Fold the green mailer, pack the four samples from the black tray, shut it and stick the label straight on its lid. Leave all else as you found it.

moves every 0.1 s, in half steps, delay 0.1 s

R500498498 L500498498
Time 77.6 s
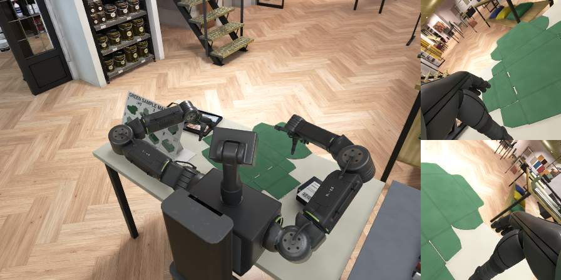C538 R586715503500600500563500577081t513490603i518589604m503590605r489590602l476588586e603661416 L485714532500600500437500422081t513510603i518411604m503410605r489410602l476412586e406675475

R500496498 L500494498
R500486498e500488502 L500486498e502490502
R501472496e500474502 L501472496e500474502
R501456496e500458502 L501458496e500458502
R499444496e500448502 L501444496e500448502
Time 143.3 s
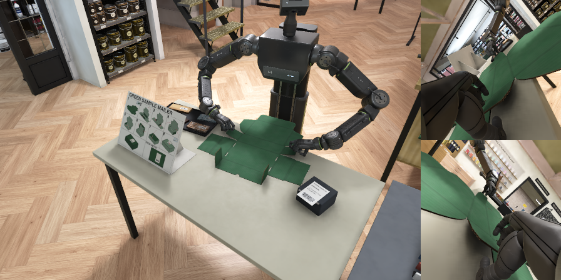C538 R514752584529590468568457441026t513512591i513566591m505537562r492533556l482533550e486694678 L595752535458590510584543467026t513488591i513434591m505464563r492466555l482467550e688695559

L500504502
hold
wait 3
R507498497 L495500505
R513498492 L486500510
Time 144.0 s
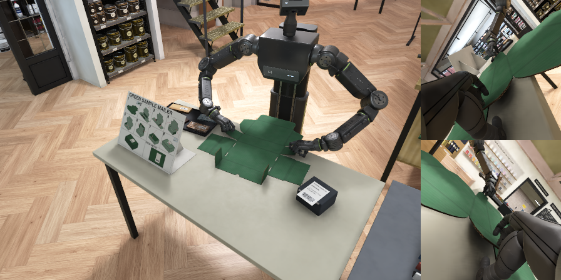C538 R514753584529590467568456441026t513512591i513566591m505537562r492533556l482533550e487696678 L595753535458590511584543468026t513488591i513434591m505464563r492466555l482467550e688696560

R527500486 L475500516
R536498482502500502500t501503500i500497500 L466498521498500498500t500497500i500503500
R538492478505500507500t501505499i501495499r500500499l501500499 L462490524497500491500m500500499
R538482480510500512500t501513497i501488496m500500498r500500498l501500498 L462482524494500485500t500490498i501510497m500500498r500500498l500499498
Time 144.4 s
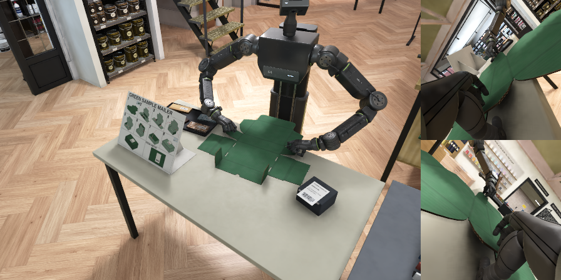C538 R517753582529590468568456441026t513512591i513566591m505537562r492533556l482533550e487697677 L592753537458590511584543467026t513488591i513434591m505464563r492466555l482467550e687698560

R534468481513500516500t502519495i503483493m500500497r500500497 L466468523491500478500t500499500i500502500m500500499r500500501l501500500
R533458483517500521500t501514496i502488495l501500498 L468458521490500476500t500495499i501506498m500500498r500500499l500500499
R540452480519500521500t500493502i499508503m500500502r500500501l500500501 L463450524490500474500t501493498i501507498m500500497r500500497l501500498
R547450473519502521500i498511505m500500502 L455452529490498474500t500502501i500500501m500500501r500500501l500500501
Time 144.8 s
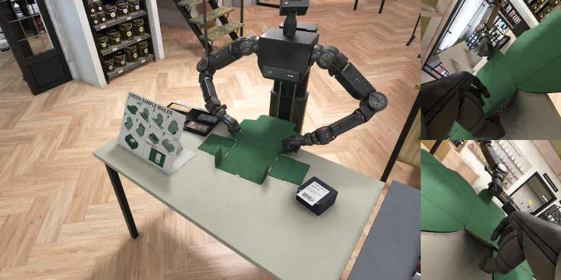C538 R523750579522594474571466438003t514528587i516550586m505537560r492533553l482533548e484695673 L586749540467594507588533466019t513483590i514440590m505464561r492466555l482467549e685695555

R559460465519506521500t500487503i498510505r500500502 L443462535490494474500t500501501i499496502
R563474460519512521500m500500501l500500501 L433476537490488474500t500503502r500500502l500500502
R566494456513522516500i500500501 L429494539493478481500i500498501
R564512456507530509500t500501500 L429512537496470489500t501499500
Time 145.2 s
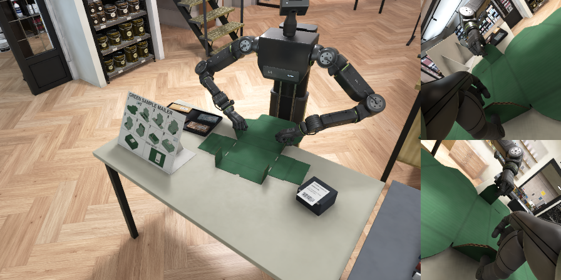C538 R530744574511598484573482434022t514513591i514561591m505536562r492533555l482533550e483697664 L579743545481598502592518466019t513483591i514440591m505464562r492466556l482467550e679696550

R557532461498536500500t500503500 L438530532500464502500t501498499
R550546468493538495500t501506499 L447546528502462511500t502495498
R535550475489536492500t502507498 L462554518504464515500t503493497
R523544482489528492500t502506498 L474554510504470515500t505492497
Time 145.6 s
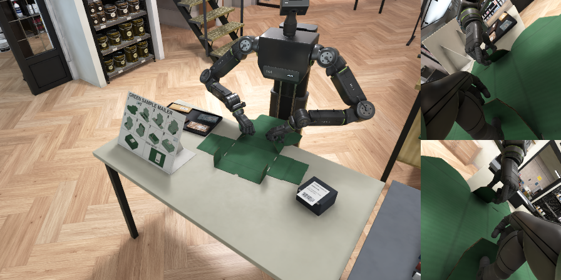C538 R539747568505599485562485423022t513514592i514560592m505537563r492534555l482533550e490707658 L569745551485599497597514481025t510487592i514440592m505460566r492466555l482467550e671706553

R512528490493518495500t501505498 L487534504t504494497
Lt502496498
R504504503t500501500
Rt500499501 Lt500499500
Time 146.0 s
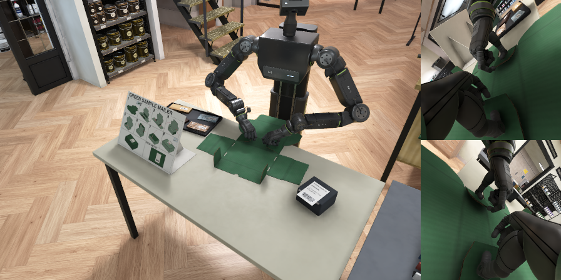C538 R542752565506598480551480416016t514520589i514560592m505537562r492534555l482533550e496712661 L565752551480598496598520494015t516479589i514440592m505463562r492466555l482467550e670711559

Lt500501501
Rt500498501 L500500502t499502502
hold
R500494502500498500500t499495501i499503500 L502494502498502498500t498507502i499497500
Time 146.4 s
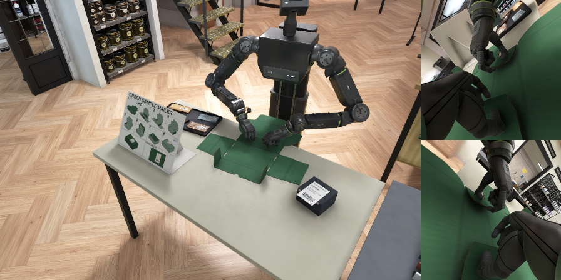C538 R542753565506598480551479416016t514519590i514560592m505537562r492534555l482533550e497713661 L565752551479598496598521494014t516478589i514440592m505464562r492466555l482467550e670711559

R500484502504494503500t499494501 L502484502499506496500t498507501
R495468505507484505500 L508468499497516491500t498508501
R488450512511474508500 L517450495498526488500
R472438524511466508500t500498500 L533438485498534486500
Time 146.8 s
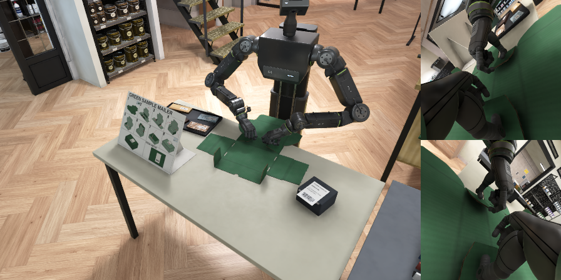C538 R542751566506598481553481417023t513514591i513563592m505537562r492534555l482533550e495712660 L565750552481598496598519491022t513485591i513437592m505464562r492466555l482467550e670710558

R456432535509460508500i500501500 L552432478498540488500t500502500i500499500
R441430539505462505500i500502500 L562430468499538492500i500498500
R434428533500468500500 L562428458500532500500t500499500i500498500
R422436515496478497500t500501499 L549436439499522506500
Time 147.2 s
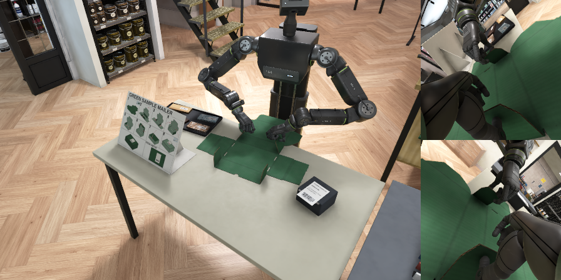C538 R537742569504599487567487427025t513513591i513563592m505537562r492534555l482533550e485702658 L570742549487599497596512475025t513488591i513437592m505464562r492466555l482467550e673701549

R413450489492486497500 L534450418499514508500
R400472469490492498500 L523472398496508510500
R389492459490496498500 L518492381497504508500
R380512464492498501500 L527510377497502508500
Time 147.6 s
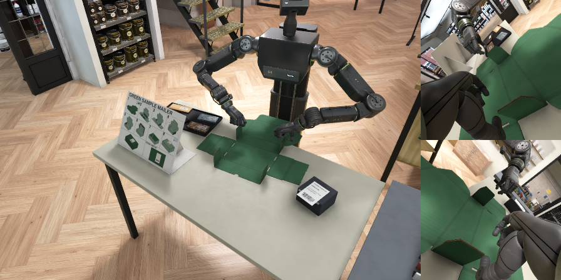C538 R523733570507599485575485436025t514513590i513565592m505537562r492534555l482533550e479692660 L578732537484599498592515463025t513487591i513435592m505464562r492466555l482467550e677692545

R374526477494498501500 L539526379
R372536491 L554536383
R370542503 L563542389498500502500
R375548507 L567548394
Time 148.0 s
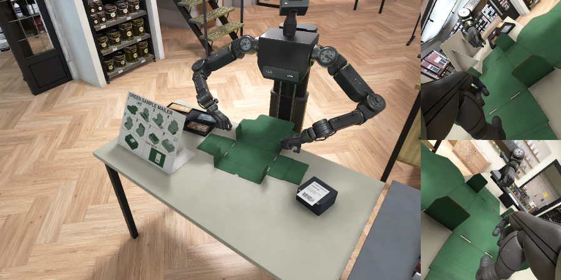C538 R504736565507598482576483438025t514513590i513565592m505537562r492534555l482533550e478691659 L583735518480598498591517462025t513487591i513435592m505464562r492466555l482467550e676691543

R383554509 L563552403
R406560506 L552560421
R432566505 L538566443
R461562504 L524564467
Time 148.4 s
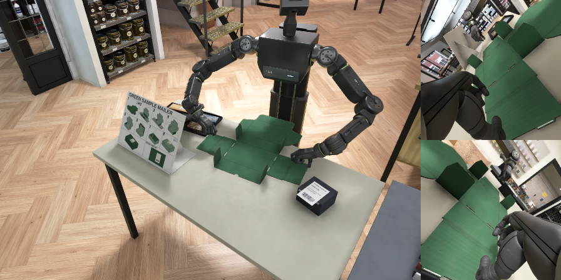C538 R485744566508598481576482438025t514513590i513565592m505537562r492534555l482533550e479692658 L592743502479598498590518462025t513487591i513435592m505464562r492466555l482467550e673693543

R481552503 L513554486
R495536503 L505536497
L502520500
R502508502
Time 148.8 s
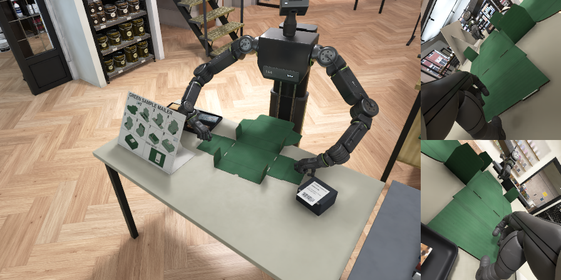C538 R480753566507598481576482438025t514513590i513565592m505537562r492534555l482533550e481696655 L595752497480598497591518461025t513487591i513435592m505464562r492466555l482467550e669697543

hold
hold
hold
R500502502 L499502504
R498504502 L497506506
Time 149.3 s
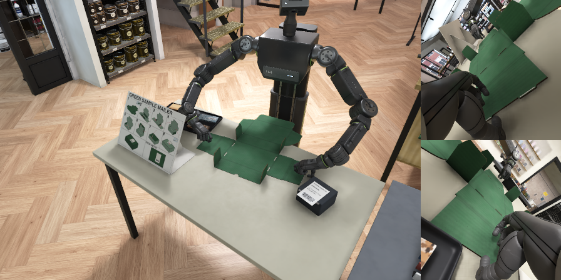C538 R480754567507598481576483438025t514513590i513565592m505537562r492534555l482533550e481696655 L595753497480598497591518462025t513487591i513435592m505464562r492466555l482467550e668697543

R498508502 L492508509
R498510502 L490510511
R504508499 L486508512
R511504496 L484504511
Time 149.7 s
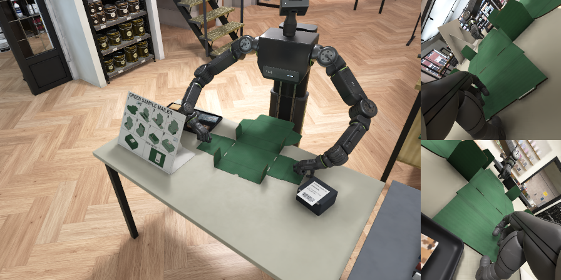C538 R480755567507598481576483438025t514513590i513565592m505537562r492534555l482533550e481697654 L594755498480598497591517462025t513487591i513435592m505464562r492466555l482467550e668698543

R515496492 L482496511
R515488492498500500500 L484488511
R513478494498500498500 L488478508502500502500
R511470496497500495500 L492470509501500504500
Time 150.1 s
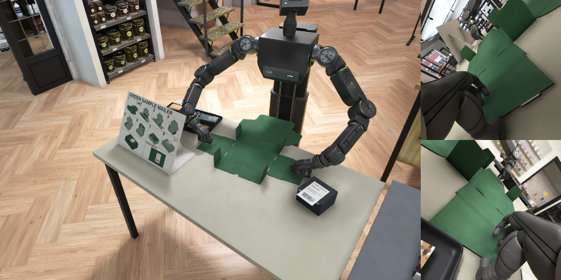C538 R481755566507598481576483438026t513512591i513565592m505537562r492534555l482533550e482697654 L591755499480598497591517462026t513488592i513435592m505464562r492466555l482467550e667698543

R513462496495500493500 L490460509503500509500t501497498
R517454493491500490500 L486456512504500511500
R522452490490500488500t501504498 L479452515506500515500t501495497e507492497
R529454487488500486500t501505498 L475454518507500517500
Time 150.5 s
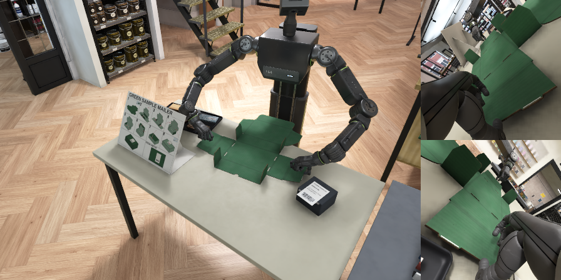C538 R482750565509597479576479438028t513510592i513565592m505537562r492534555l482533550e481696655 L590750500477597498590520462028t512490592i513435592m505464562r492466555l482467550e669697543

R533458483489500484500t502506498 L468456521509500520500t502494497
R538464482487500482500t501507498 L466462523509500520500t503494497
R538472480489500482500t502507498 L464472522509500518500
R536482482489500484500t502507498 L468482521509500518500t504496498
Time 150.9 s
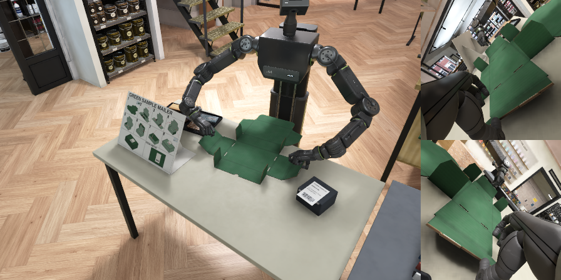C538 R486742563516595473574471440027t513511591i513565592m505537562r492534555l482533550e481695656 L587741502469595501588529463025t512487590i513435592m505464562r492466555l482467550e670696543

R529492485 L477492514t504498499
R515500492e502504498 L488498508t504500500
R497502504498502498500t502499501 L509500497500498502500t504502501
R477502514502504502500 L524500488498494498500t504503501
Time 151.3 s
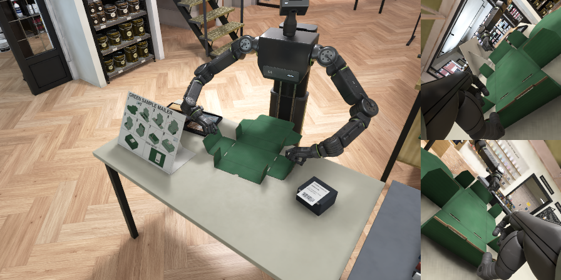C538 R490739561521593469572464441020t514518588i513565592m505537562r492534555l482533550e481697656 L583738504463593504586536464020t514482588i513435592m505464562r492466555l482467550e669697543

R462500524503506505500t501497502 L542498479497494493500t503504502
R452494531505506507500t500497502 L551492472497494491500t500503502
R457480529509504510500t499497501 L547478475496496487500t497502501
R472468522512502514500 L533466485494498485500t496501501
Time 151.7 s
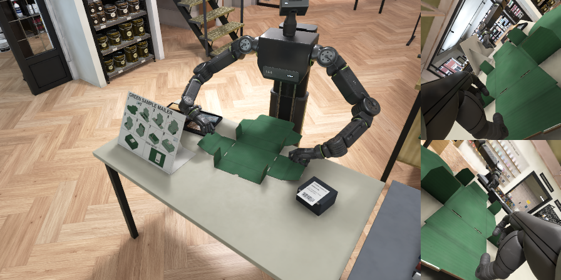C538 R485739563519593470572466439023t515516590i513565592m505537562r492534555l482533550e480694658 L588739501465594503588534466024t517486590i513435592m505464562r492466555l482467550e672696544

R509454506515500517500t499499500 L500452512491500480500
R544446493517500521500t499499500 L472446536490500476500
R567450489515500519500 L457450552490500476500
R567458489513500516500 L457460554491500480500
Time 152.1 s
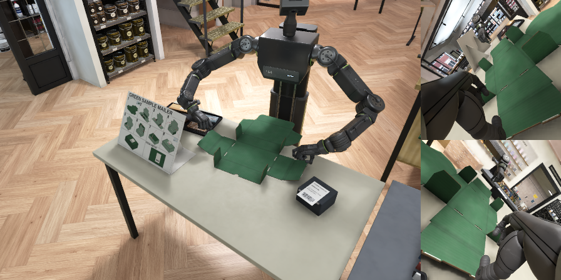C538 R483734565513596476573475437024t514514590i513565592m505537562r492534555l482533550e477689659 L591734500472596499590526465025t513487591i513435592m505464562r492466555l482467550e675691542

R550474492 L471476540
L484486522497500493500
hold
hold
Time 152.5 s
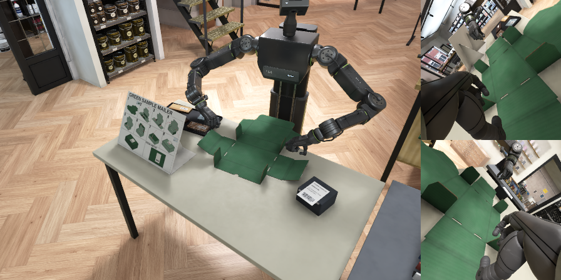C538 R492728564504598483575486435025t513513590i513565592m505537562r492534555l482533550e476687658 L585728508483598495592514464025t513487591i513435592m505464562r492466555l482467550e674689540

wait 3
L502500502
L502502502
L501502504
hold
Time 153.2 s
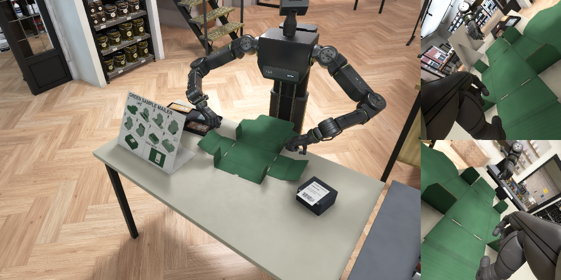C538 R492728563504598483575486435025t513513590i513565592m505537562r492534555l482533550e476687658 L585728508483598495592514464025t513487591i513435592m505464562r492466555l482467550e674689540

hold
hold
R511500494502500502500t500498500i500503499 L490500496t500497500i500503500
R525500484t499492504i499509504 L477502490502502498500t501495500i501505500e472504485
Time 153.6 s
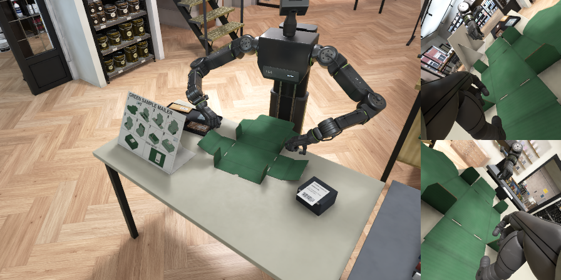C538 R492728563504598483575486435025t513513590i513565592m505537562r492534555l482533550e476687658 L585728508484598495592514464025t513487591i513435592m505464562r492466555l482467550e674689540

R548502467506498503500t499488510i499514511 L457504481
R569502453508496501500t499486513i499517513 L440506472503504496500i500504500
R588504438510494502500t501487510 L423508465503506496500i500502500
R599504429512492504500t502492505i501504503 L411508461503506494500t500499500
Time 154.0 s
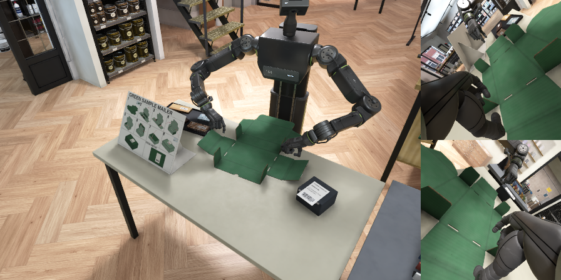C538 R500729558503599486576489436048t512499602i512584604m505537562r492534555l482533550e477689652 L578729505485599496592513463017t514482591i514440592m505464562r492466555l482467550e668690538

R604504426512492504500t500497501i501500500 L406508458501508494500t499501499i500502499
R606504424512492504500t499499500e533520386 L406508458501508494500t500496498i501506498m500500498r500500499l500500499
R608504427512494504500 L406508458501508494500t500499500i500499500m499500500r500500501l501500500
R605506428512494504500 L407510460501506494500i500501501l501500500e372478475
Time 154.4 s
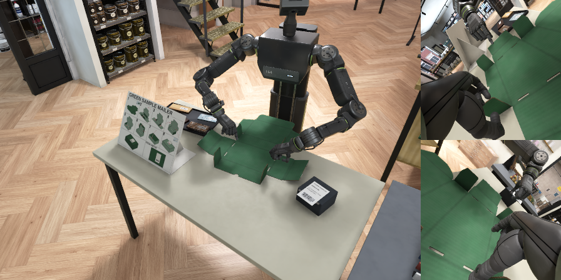C538 R515730546502600493579494439053t513494605i513583606m505537562r492534555l482533550e481694636 L563731498488599499591511459014t514480590i515444591m505464561r492466555l482467550e650692532

R594518437510494504500 L417516464501506496500t501497501i500501501m500500501r500500501l500500501e381474482
R578532446508494501500 L432522470501504496500t500499500i500501500
R557556465506496501500 L454532482t500493498i501507497m501500499r500500498l500500499
R536574478 L473540491t500496500i500504500m500500501r500500499l500500499
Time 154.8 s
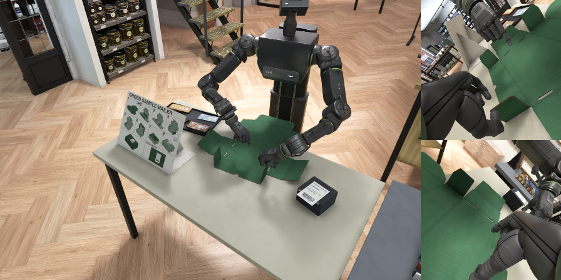C538 R529733536501600499581499441053t513493604i513582606m505537562r492534555l482533550e488696620 L551734492490600501590509457012t514478591i514444591m505464562r492466556l482467550e631689529

R520582489 L488542498i500504500l501500500
R511578496 L496540501t500498501i500503502m500500501r500500501l500500501
R506564499 L500530502i500504500
R504546501 L500520502t500498500i500505500
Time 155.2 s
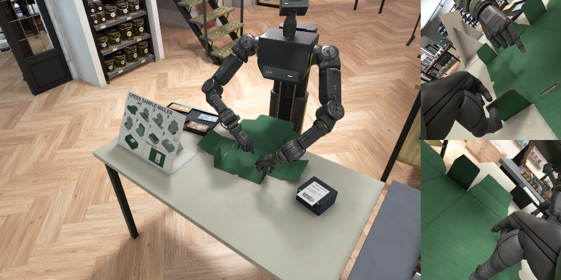C538 R533746534501600500581500441053t512493604i513582606m505537562r492534555l482533550e493701617 L548740492491600501590509457005t514474591i515449592m505464563r492466555l482467550e624689530

R502530502 Lt500497500i500505500
R502518502 L502506502t500496500i500505500
R500512502 Li500505500
R500508500 L502504502t500496500
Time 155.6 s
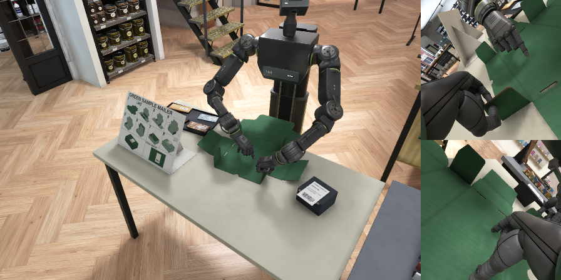C538 R533751534501600500581500441054t512493604i513582606m505537562r492534555l482533550e495703617 L548742491490600500590509457000t514471591i516455592m506464560r492466556l482467550e623690531

R502508500 Lt501497498i501503498m500499501r500500499l500500499
R502506500 Lt502492495i502507495m500499499r500500498l500500498
R502506502 Lt502487491i503512490m500500498r500500497l501500498
R500504502 Lt502485490i503513490m500500498l501500498
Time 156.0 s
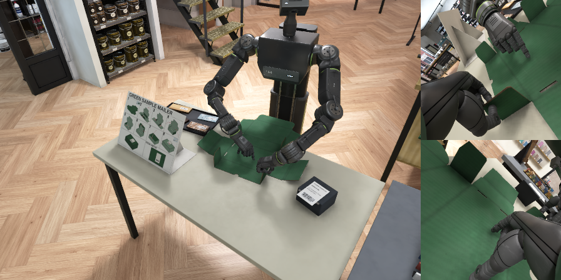C538 R533752534500600500581500441054t512493604i513582606m505537562r492534555l482533550e496703617 L548742491490600500590509457000t515469590i516457591m506463559r492466554l482467549e623690531

Lt502484490i503514490m500500498r500500498l501500498
Lt502484491m500500498r500500498
Lm500500497r500500498l500500498
Lr500500498l500500498
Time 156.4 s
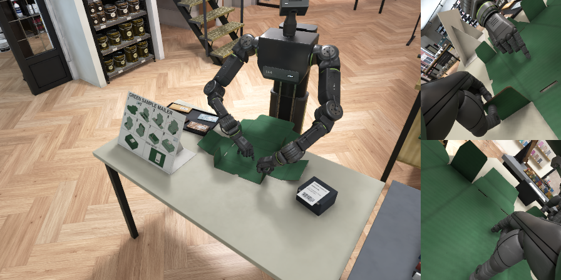C538 R533753534500600500581500441054t512493604i513582606m505537562r492534555l482533550e496703617 L548742491490600500590509457000t515469590i516457591m506463557r492467552l483467547e623690531

hold
Lm500500498r500500498l500500498
hold
R502504502
R502510502 Lm500499499r500499498l500499499
R502516502
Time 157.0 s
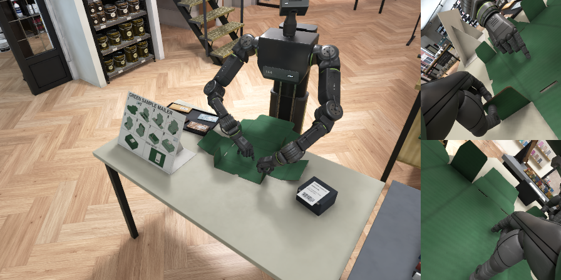C538 R533753534500600500581500441054t512493604i513583606m505537562r492534555l482533550e496704617 L548742491490600500590509457000t515469590i516457591m506463553r492467549l482467544e623690531

R500518502
Ri500503499
Rt501502501 Lr499499499l500499499
R500516502i500504499
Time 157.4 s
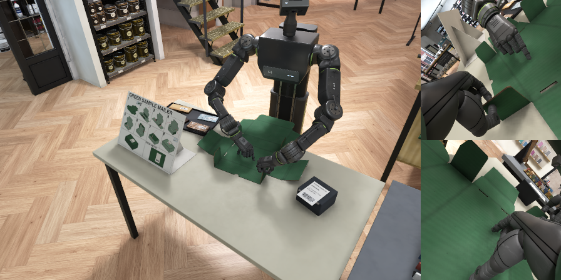C538 R533753534501600499581499441055t512492604i513583606m505537562r492534555l482533550e496704617 L548742492490600500590509457000t515469590i516457591m506462553r492466548l482466544e623690531

hold
Ri500502500
Rt500507502i500495501m500500499r500500499l500500499
Rt500512503i500489502m500500497r500500497l500500498
R500520502t500510502i500492502l501500498 L505498507498500500500
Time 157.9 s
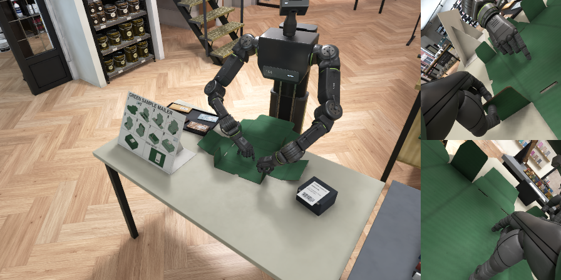C538 R533753534501600499581499441055t513492604i513584605m505537562r492534555l482533550e496704617 L548742492490600500590509457000t515469590i516457591m506462553r491465547l482465543e623690531

R500524502t500508502i500494502m500500497l501500498 L507492517496500501500
Rt500507502m500500497r500500498l501500498 L513486531493500503500
R499524504t500510502i500493501r500500498 L519482542491500505500
Rt500514503i500490502m500500497r500500498l500500498 L524484551489500506500
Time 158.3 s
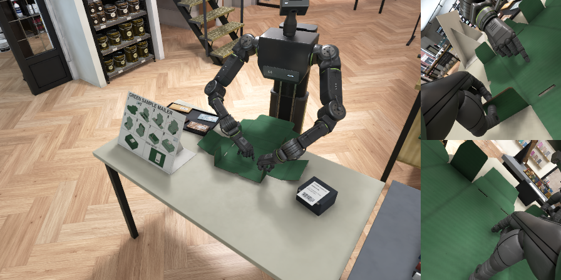C538 R533753533501600499581499441055t513492604i513582606m505537558r492534552l483533547e497704617 L549740494489599498590508456000t513468590i516457591m506462553r491465547l482465543e627691531

Rt500521503i500483502r500500498l500500498 L529486556489500506500
Rt500521503i500484502m500500497r500500498 L531494560487500506500
Rr500501498l500501498 L531500560487498506500
Rt500519503i500487502m500500498 L531508560487498506500e574512517
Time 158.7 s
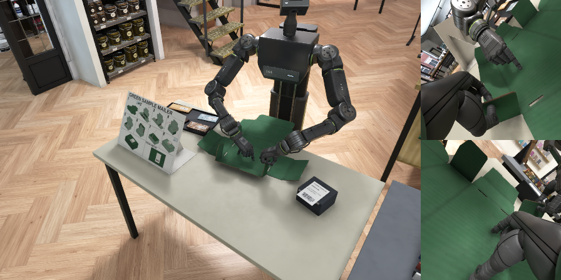C538 R533753533501600499581499441053t512492604i512580606m505537555r492533550l482533545e497704617 L553738502486599490590508456000t513468590i516457592m506462553r491465547l482465543e639694532

Rt501516503i501490501m500501498r500501498 L531516558489500506500
Rt501513503i501493501l500501499 L529522558489500506500
Rt501511502i501495501r500501499 L528530553489500506500
Rt500509502i500497501 L526536549489500506500i504515488r500499500
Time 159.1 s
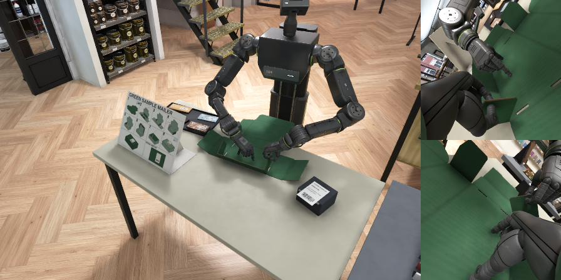C538 R533753533501600499581498441054t513492604i513580606m505538553r492534548l482534543e497704617 L557740510483597483590508457000t513468590i516457592m506462553r491465547l482465543e650696535

Rt500514503i500492501m500500501r499501500 L523538544489500506500t503489494i502512491
Rt500516503i500490501 L519534534t501496498i501505497
Rt500512502i500493501 L512524522496500501500t500501500i500499500r500501500
Rr500501499 L510512514t500502500r500501500
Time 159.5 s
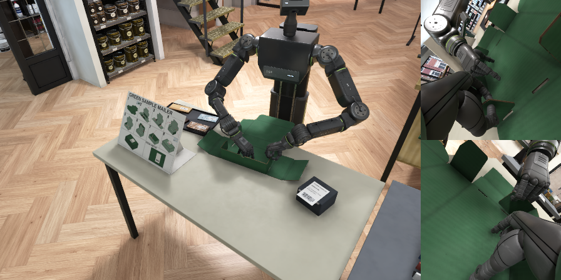C538 R533753533501600499581498441054t512492604i512580606m505538553r491535548l482535543e497704617 L561745515480595477590509456000t513468590i516457592m506462553r491464547l482465543e657699539

Rt500514503i500493501m500500499 L507504507t500503500i500498500
Rt500511503i500495501 L506498501500500500500i500497500
Rt500509502i500498500 L506496499t500506502i499493500m500500502r500500501l500500501
Ri501497501m500500501r500500501l500500501 L511492506t501513500i498487499m500501503r500502502
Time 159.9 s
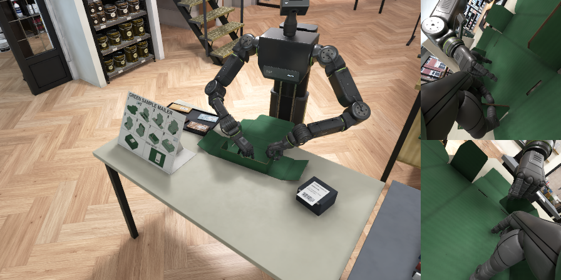C538 R533753533501600499581498441054t512492604i512580606m505538553r491536547l482535543e497704617 L562745517480595477590509456001t512471590i516454592m506462552r492465547l482465543e659699539

Rt501514503i501491502m500500502 L517488519502500498500t501513501i498488499m499502508r500501505l500501503
Rt501521503i501484502m500500501 L531478544505500497500t501508501m499500507r500501504l501503504
R497526504t501519503i501486502 L543468570509502497500t501500500m500500506l501502505
Rt500515503i500489502m500500499r500500499l500500499 L556462590511502496500t501497500m500500503r500499503
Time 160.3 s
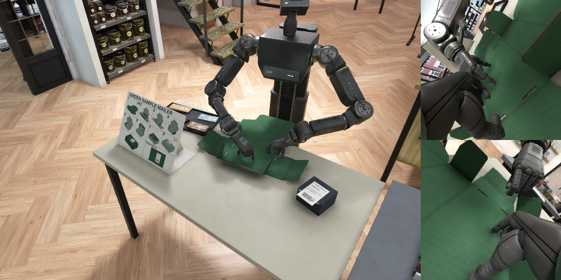C538 R533753533501600499581499441054t512493604i513581606m505538554r492536548l482535544e497704617 L565743520480595478590508457019t513483591i514441591m505463560r492467551l482467546e662698540

Rt500512502i500492501 L560460601511502496500m500501502r500499503
Rt500510502i500494501 L563460606513502494500l500500501
Rt500509502i500495501 L561460606513502494500r500500502l500500501
R497526504t500508502i500497501l501500501 L554464592511502494500
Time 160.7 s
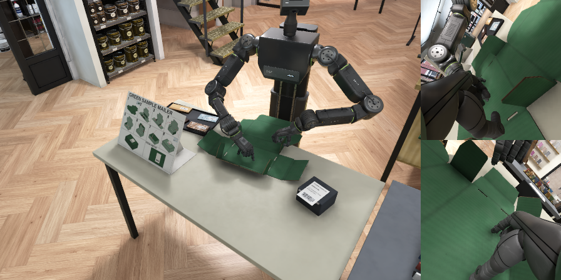C538 R533753533501600499581499441054t512492604i512580606m505538553r492536547l481535543e497704617 L575737536482597483590509456016t514480591i514441591m505464562r492466554l482468549e673693543

Rt500507502i500499501m500500501r500500501 L540472574509500495500
Rm500500502r500499502l501500502 L525482547507500497500
Rt501508502i501497501
Rt501513503i501491502r500500501
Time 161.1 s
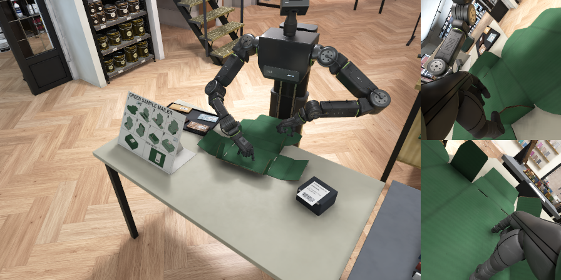C538 R533753533501600499581499441054t512493604i512581606m505538554r492535549l482535544e497704617 L582732547484598487590508457015t514480591i514441591m505464562r492466555l482467550e681688545

Rt501518503i501486502m500500499r500501499l500500499
Ri501487502
Rt500519503i500485502m500500498r500501498
Rt500517503i500486502
Rt500515503i500489502l500501499
Rt501512503i501491502
Rt501511502i501492501 L495502495
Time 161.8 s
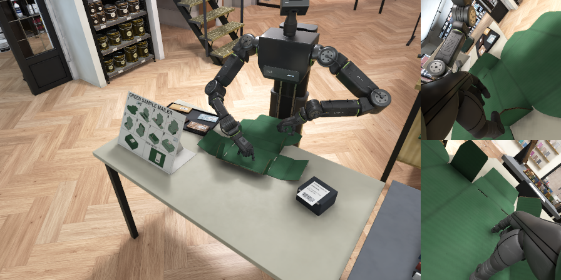C538 R533753533501600499581499441054t512493604i512581606m505538553r492536547l482535543e497704617 L582732548485598488590509457015t514480591i514441591m505464562r492466555l482467550e682688546

Rt501515503i501489502
Rt501518503i501486502 L497502495
Rt500517503i500488502
Rt500516503i500489502
hold
Rt501515503i501490502
